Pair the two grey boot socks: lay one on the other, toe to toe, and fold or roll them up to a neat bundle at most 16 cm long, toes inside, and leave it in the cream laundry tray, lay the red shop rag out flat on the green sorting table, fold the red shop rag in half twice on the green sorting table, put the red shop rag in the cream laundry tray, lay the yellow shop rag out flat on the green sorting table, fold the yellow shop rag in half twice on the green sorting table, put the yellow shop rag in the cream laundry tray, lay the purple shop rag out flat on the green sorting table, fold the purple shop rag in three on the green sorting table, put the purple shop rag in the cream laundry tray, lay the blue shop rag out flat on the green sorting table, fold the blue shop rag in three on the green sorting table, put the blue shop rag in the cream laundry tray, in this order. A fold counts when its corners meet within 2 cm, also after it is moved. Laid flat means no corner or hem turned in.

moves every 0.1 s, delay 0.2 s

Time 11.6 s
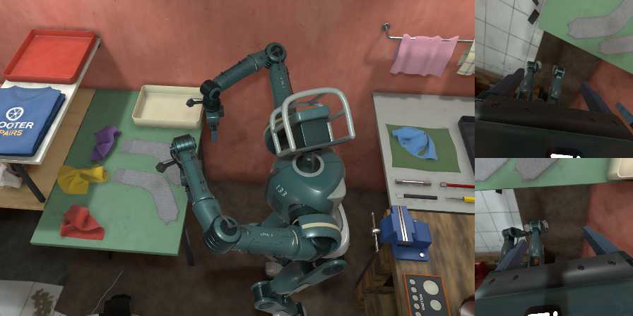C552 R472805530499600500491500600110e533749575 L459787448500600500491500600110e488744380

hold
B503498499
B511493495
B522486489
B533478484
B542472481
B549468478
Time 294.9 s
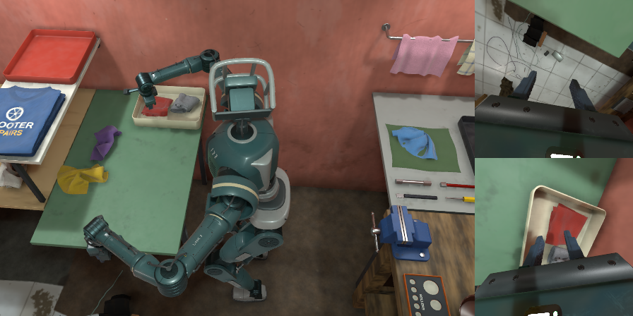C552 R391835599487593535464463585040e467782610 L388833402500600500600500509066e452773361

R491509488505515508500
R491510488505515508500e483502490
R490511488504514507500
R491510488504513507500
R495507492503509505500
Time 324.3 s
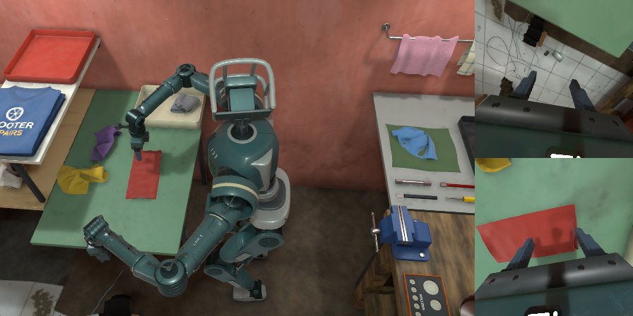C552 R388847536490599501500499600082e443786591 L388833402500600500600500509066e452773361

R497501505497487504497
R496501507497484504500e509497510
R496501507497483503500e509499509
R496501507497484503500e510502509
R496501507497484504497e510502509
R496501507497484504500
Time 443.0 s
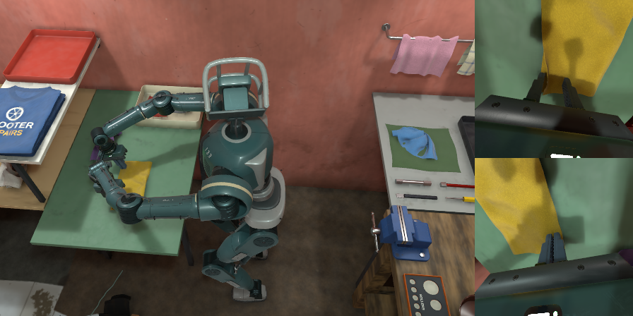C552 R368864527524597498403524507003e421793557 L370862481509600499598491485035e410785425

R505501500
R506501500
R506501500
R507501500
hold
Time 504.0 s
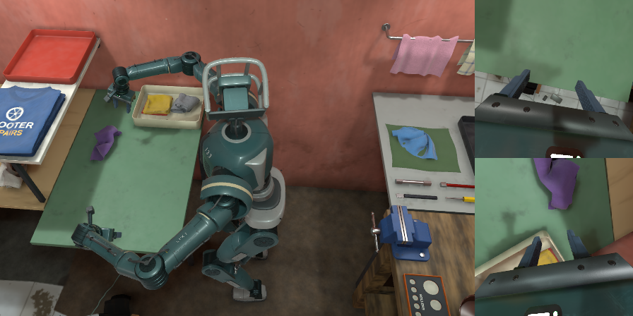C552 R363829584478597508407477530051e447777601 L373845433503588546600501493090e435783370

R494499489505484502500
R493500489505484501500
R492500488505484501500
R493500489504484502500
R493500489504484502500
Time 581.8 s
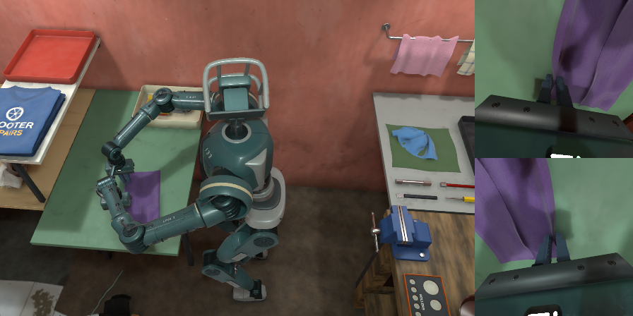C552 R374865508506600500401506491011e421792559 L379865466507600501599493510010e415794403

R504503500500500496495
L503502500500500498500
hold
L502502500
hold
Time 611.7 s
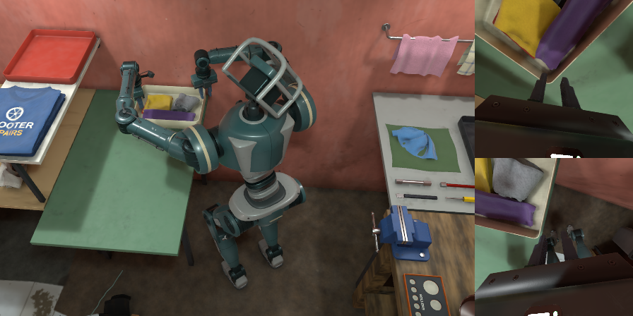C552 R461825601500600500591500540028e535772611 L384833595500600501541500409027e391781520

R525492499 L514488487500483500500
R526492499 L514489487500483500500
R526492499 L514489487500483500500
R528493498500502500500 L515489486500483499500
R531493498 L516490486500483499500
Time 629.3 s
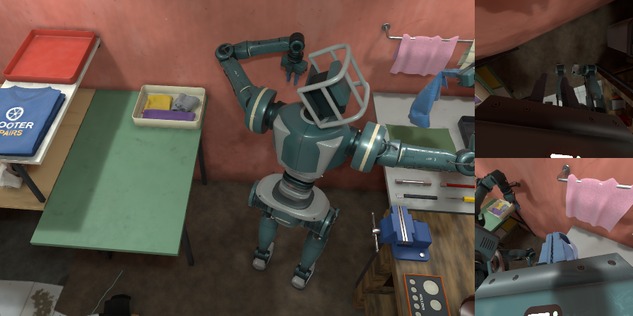C552 R690745546449550570581500558002e694773462 L559808602500600500576500436027e486771605

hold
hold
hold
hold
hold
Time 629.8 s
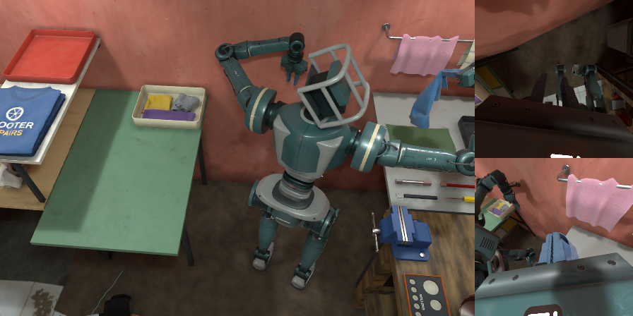C552 R690745546449550570581500558002e694773462 L559808602500600500576500436027e486771605

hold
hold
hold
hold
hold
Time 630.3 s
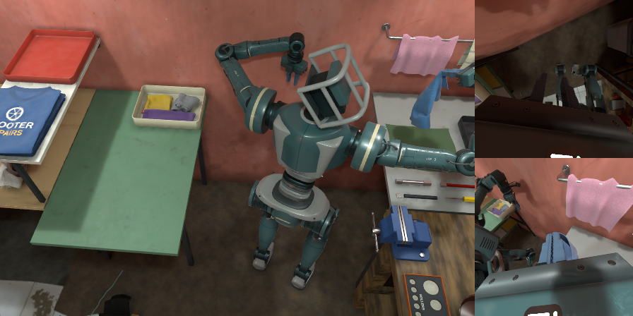C552 R690745546449550570581500558002e694773462 L559808602500600500576500436027e486771605

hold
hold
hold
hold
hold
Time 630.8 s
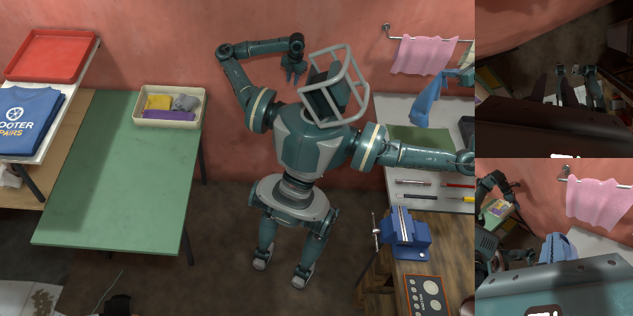C552 R689745546449550570581500558002e694773462 L559808602500600500576500436027e486771605

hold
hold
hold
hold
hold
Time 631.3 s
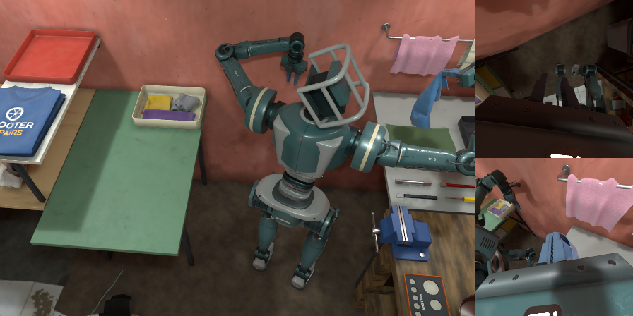C552 R690745546449550570581500558002e694773462 L559808602500600500576500436027e486771605

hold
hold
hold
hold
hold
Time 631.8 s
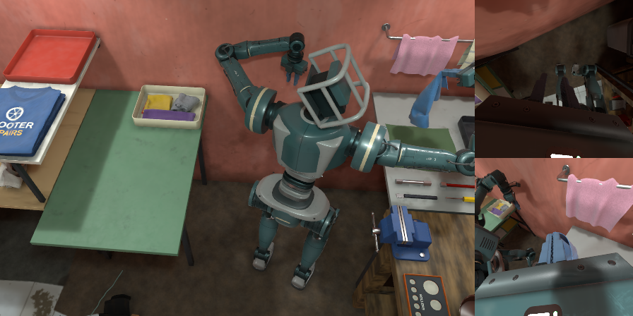C552 R690745546449550570581500558002e694773462 L559808602500600500576500436027e486771605

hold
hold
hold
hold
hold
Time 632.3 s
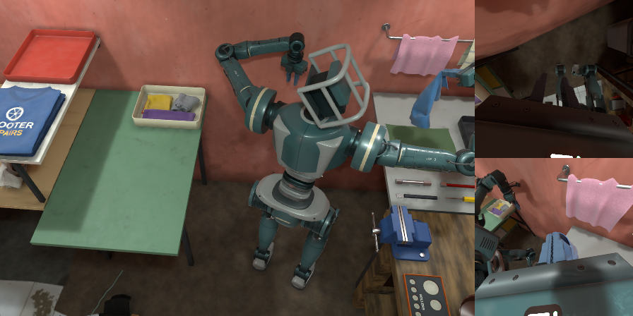C552 R690745546449550570581500558002e694773462 L559808602500600500576500436027e486771605

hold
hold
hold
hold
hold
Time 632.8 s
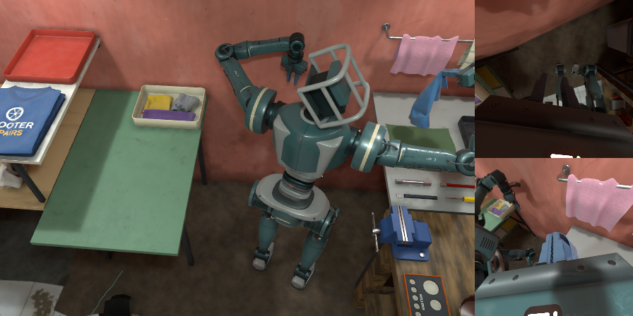C552 R690745546449550570581500558002e694773462 L559808602500600500576500436027e486771605

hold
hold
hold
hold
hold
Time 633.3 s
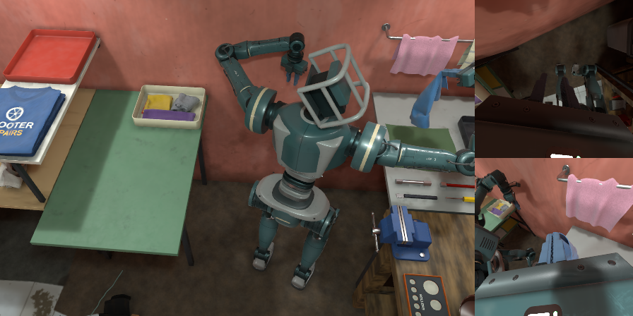C552 R690745546449550570581500558002e694773462 L559808602500600500576500436027e486771605

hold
R489500507500499500500
R478501514500497500500
R472501518500496499500
R473501517499496499500
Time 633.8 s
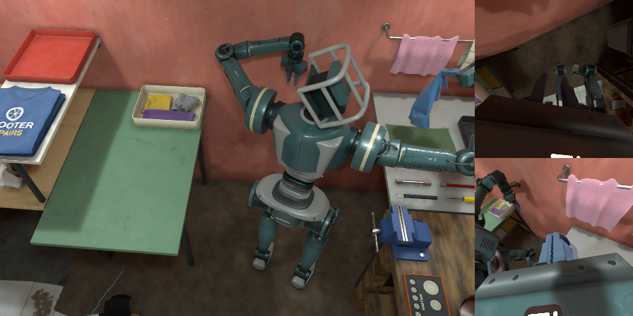C552 R688745547449550570581500559002e694773463 L559807602500600500576500436027e486771605

R474501516499496500500
R473501516500496500500e501494508
R473501517500497500500e501494508
R473501516500497500500
R474502516500496500500
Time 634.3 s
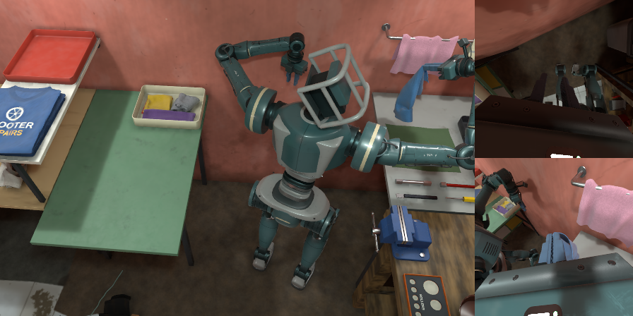C552 R673746556444551566576500565002e695771468 L559808602500600500576500436027e486771605

R474502517500496499500
R474501517500496499500
R473501516500496500500
R473501516500497500500
R474501516500497500500
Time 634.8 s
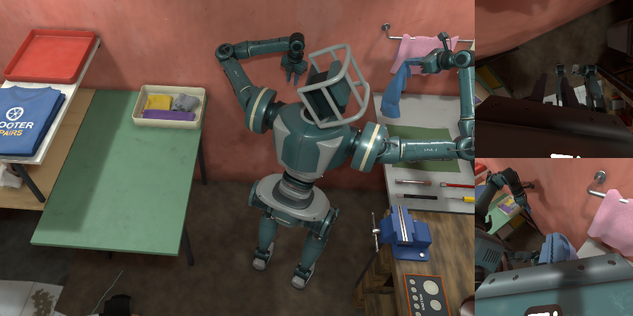C552 R659746565440552561572500570002e696768476 L559808602500600500576500436027e486771605

R474501517500496500500
R474501517500496499500e498491521
R473501517500496499500e498492519
R473501516500496500500e497492521
R474501516500496500500
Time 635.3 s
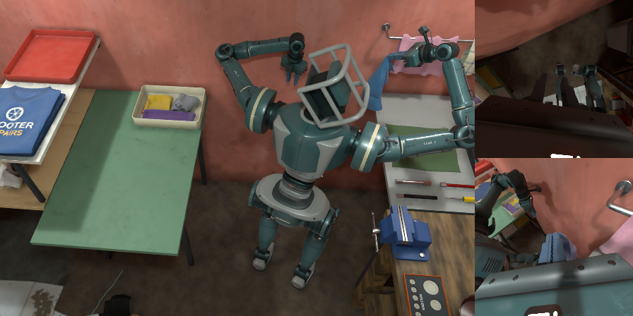C552 R645747574437552557567500574002e696765487 L559808602500600500576500436027e486771605

R476501516500497500500
R484501510
R494500503500499500500
hold
hold
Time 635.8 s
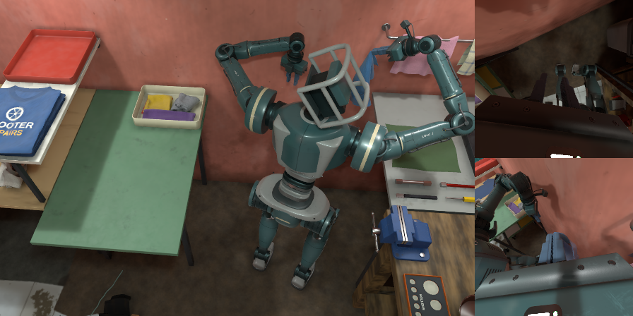C552 R632747581434553553562500578002e694762497 L559808602500600500576500436027e486771605

hold
hold
B498501504
B495503514
B490506528
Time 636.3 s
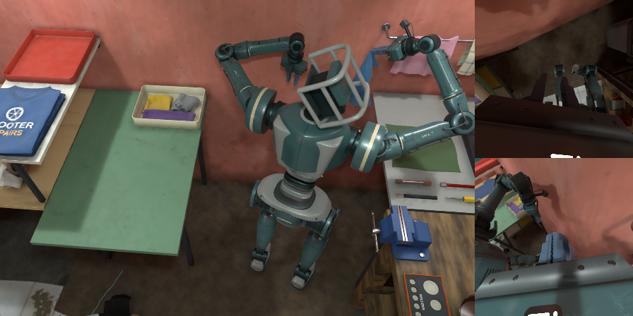C552 R632747581433553553562500578002e694762497 L559808602500600500576500436027e486771605

B484509541
B479512552
B476513562
B473514569
R500500500 B471515574
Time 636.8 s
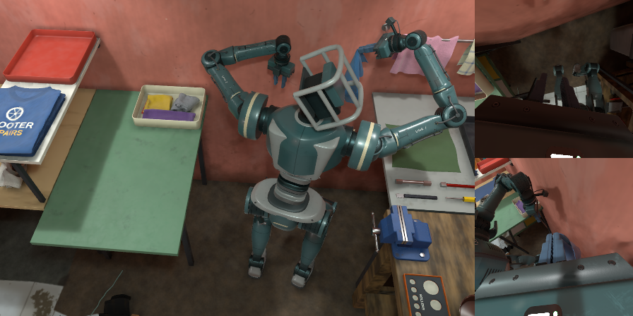C552 R616747584428553545553500585002e687762508 L541808597500600500583500445027e468771591

B470516577
B470515577
B471515575
B473514570
B475513563
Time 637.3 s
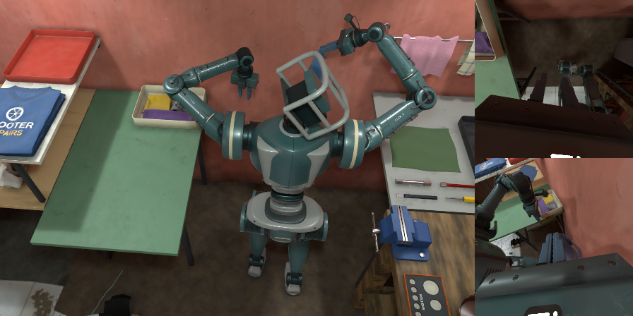C552 R577747584418553523528500596002e666762530 L502808576500600500595500469027e433771551

B479511555
B483509544
B488507531
B493504518
B498501508
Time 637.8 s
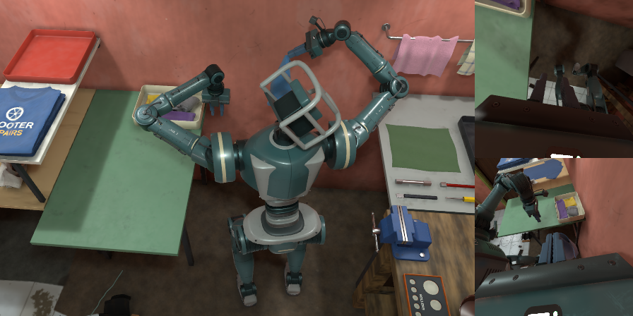C552 R547747576415553505506500600002e646762544 L475807552500600500600500491027e414771512

B502500506
B503501512
B504502521
B506502530
B507502538
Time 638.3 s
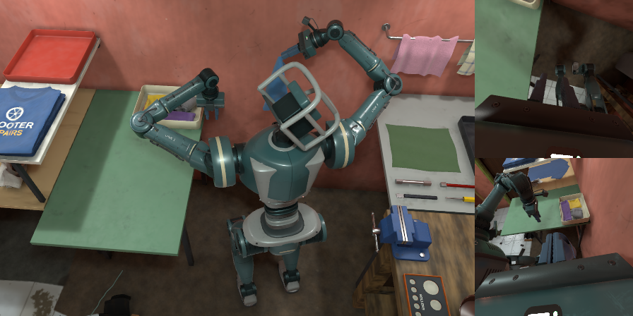C552 R541747576415553501501500600002e641762548 L471808547500600500600500496027e411771504

B508503545
B510504551
B511504558
B512504564
B513505569
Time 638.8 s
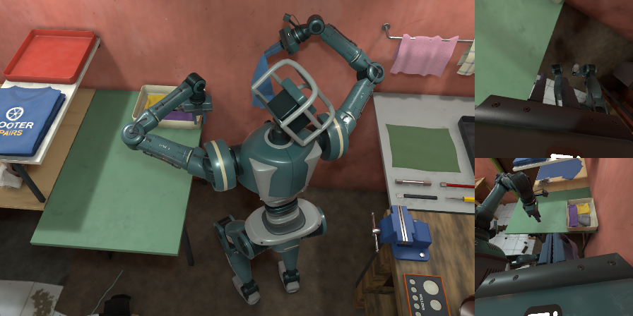C552 R523747578416553488486500599002e626762565 L457807540500600500599500511027e404771489

B514505573
B514506577
B515506580
B515506583
B516506584
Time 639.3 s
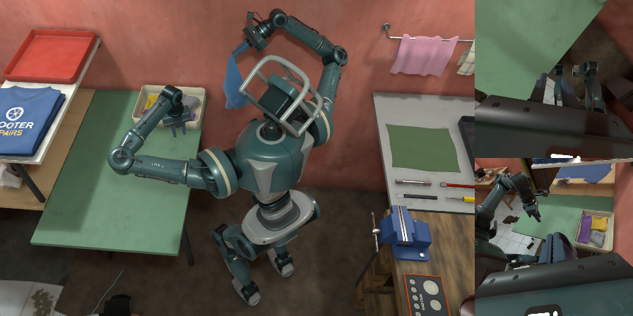C552 R490747577422553467461500592002e593762591 L437808523500600500593500536027e399771460

B516506584
B516506585
B515506584
B515506582
B515505579
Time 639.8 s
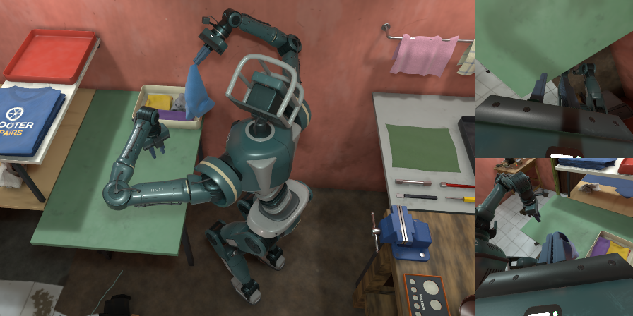C552 R453747564436553444435500576002e547762609 L419808496500600500578500563027e403771425

B514505576
B514505572
B513505568
B512504563
B510504557
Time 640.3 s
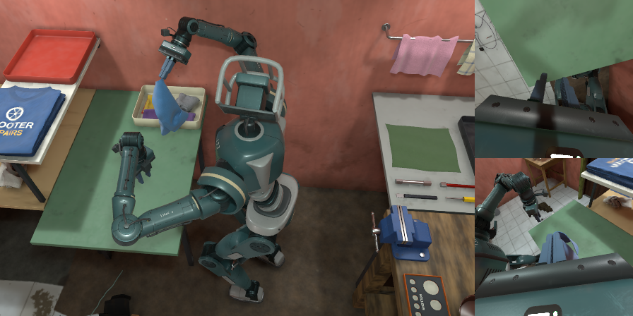C552 R424747543454553428416500554002e501762613 L411808468500600500556500583027e416771395

B509503550
B508503543
B507502536
B506502529
B504501521
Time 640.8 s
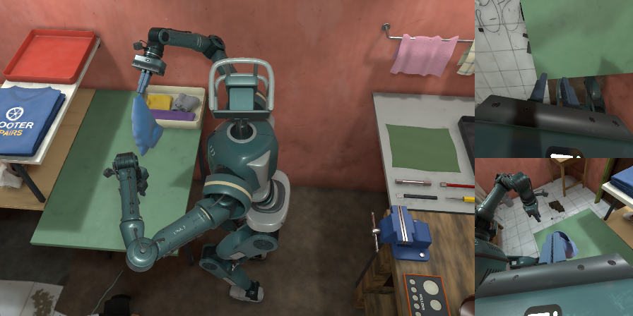C552 R408747523470553421406500535002e469762607 L410808447500600500538500592027e430771376

B502501513
hold
hold
hold
hold
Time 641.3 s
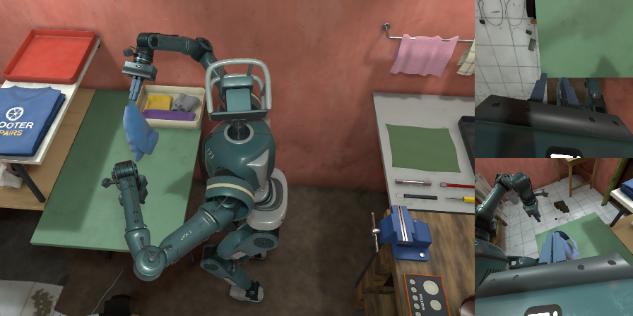C552 R403747515475553419404500529002e458762604 L411808440500600500532500595027e435771371

hold
hold
hold
hold
hold
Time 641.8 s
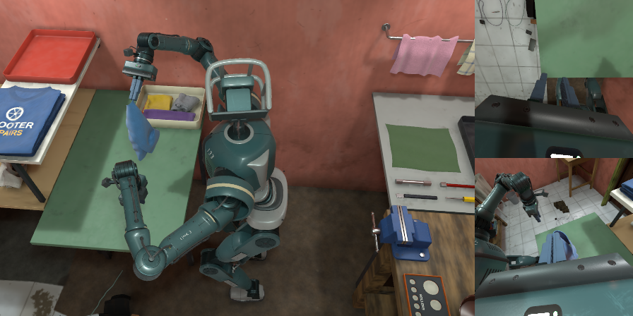C552 R404747516475553419404500529002e459762604 L411808440500600500532500595027e435771371

hold
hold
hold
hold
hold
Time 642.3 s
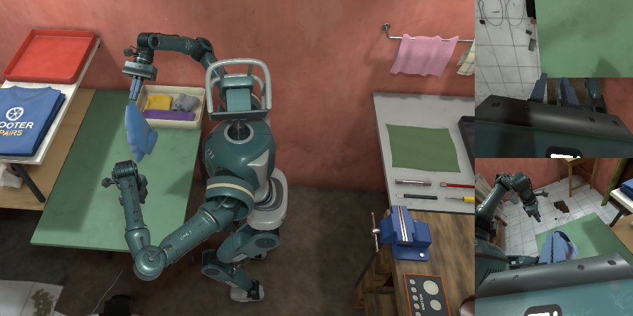C552 R404747516475553419404500529002e459762604 L411808440500600500532500595027e435771371

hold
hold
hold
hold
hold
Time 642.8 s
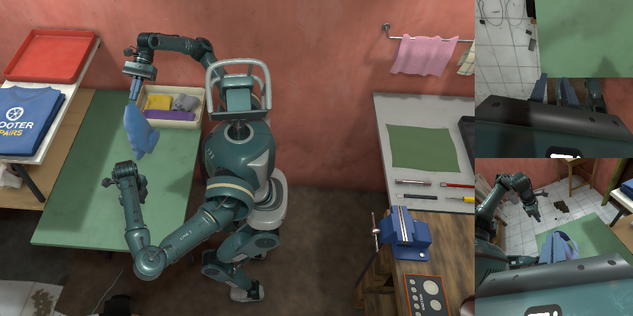C552 R404747516475553419404500529002e459762604 L411808440500600500532500595027e435771371

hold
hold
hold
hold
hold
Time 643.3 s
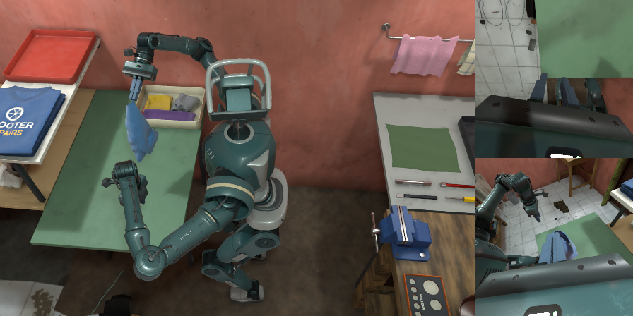C552 R404747516475553419404500529002e459762604 L411808440500600500532500595027e435771371

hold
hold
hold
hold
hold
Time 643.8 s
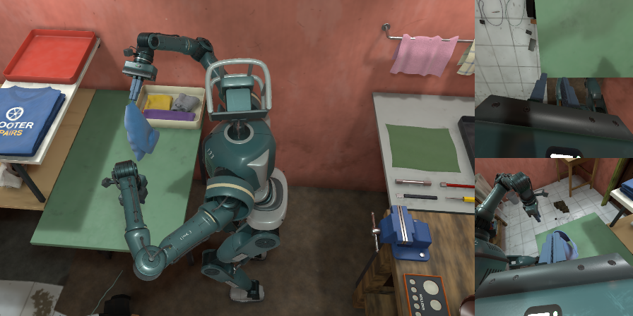C552 R404747516475553419404500529002e459762604 L411808440500600500532500595027e435771371

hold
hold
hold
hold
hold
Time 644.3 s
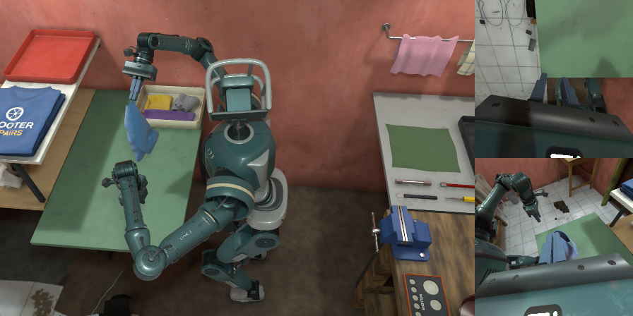C552 R404747516475553419404500529002e459762604 L411808440500600500532500595027e435771371

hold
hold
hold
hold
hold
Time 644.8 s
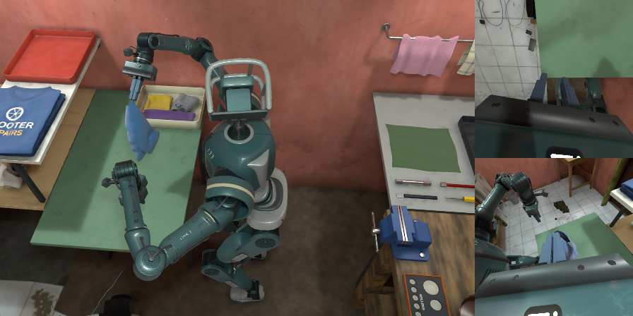C552 R404747516475553419404500529002e459762604 L411808440500600500532500595027e435771371

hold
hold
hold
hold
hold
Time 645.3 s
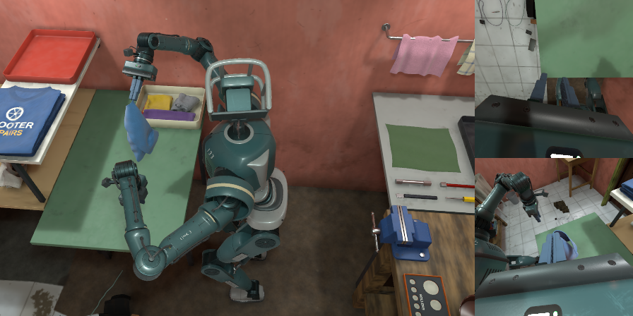C552 R404747516475553419404500529002e459762604 L411808440500600500532500595027e435771371

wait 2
L499499502504505503500
L498498505509509506500
L498497506511511507500
L498497506511511507500
L498498506511511507500
L498498506511511507500
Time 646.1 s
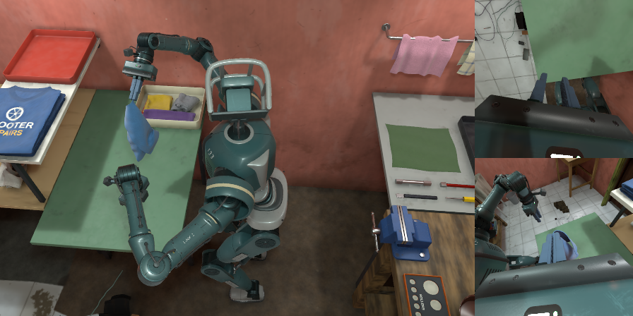C552 R404747515475553419404500529002e459762604 L410807442493599513544492589027e439772368

L498498506511511507500
L497498506511511507500
L497499507511511507500
L497499507511511507500
L498499507511511507500
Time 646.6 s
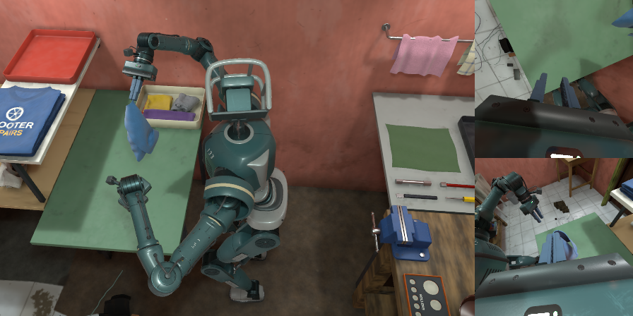C552 R404747516475553419404500529002e459762604 L409806445485593535563482576027e446776361

L498499507511511507503
L498499507511511507500
L497499507511510507500
L497500507512510507500
L497501508512510508500
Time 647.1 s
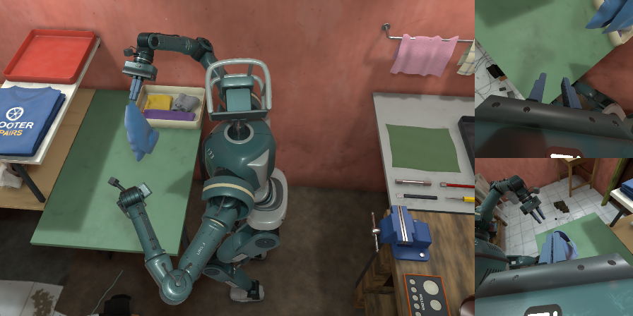C552 R404747516475553419404500529002e459762604 L408805449482581556579478557030e454780357

L498501508512509508500
L498500509512509508503
L498500509512509508500
L497501508512509508500
L497501508513509508500
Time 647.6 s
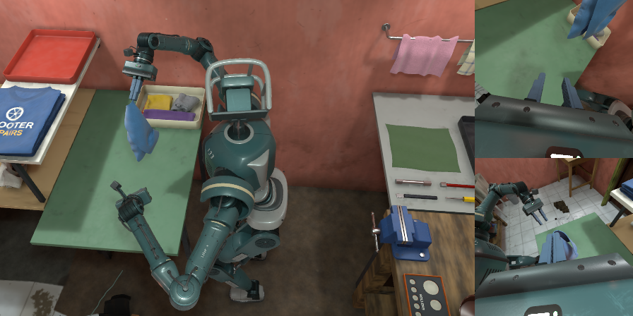C552 R404747516475553419404500529002e459762604 L406805454483564575591480537033e460783354

L497501509513509508503
L498501509512509508500
L498501510512509508500
L498501510512509508500
L497502510512509508503
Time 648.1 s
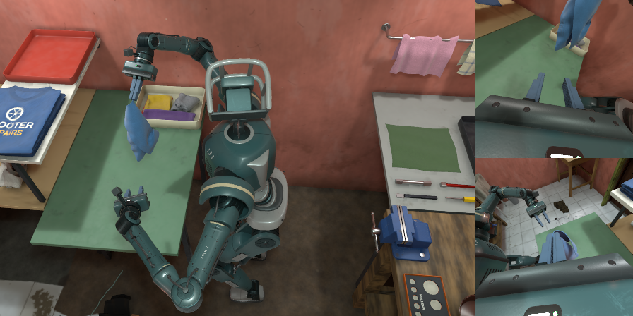C552 R404747516475553419404500529002e459762604 L405805458489543590598488518036e462786353

L497502510513509508500
L497501509512508508500e491513506
L499501505507505505500
L500500502
hold
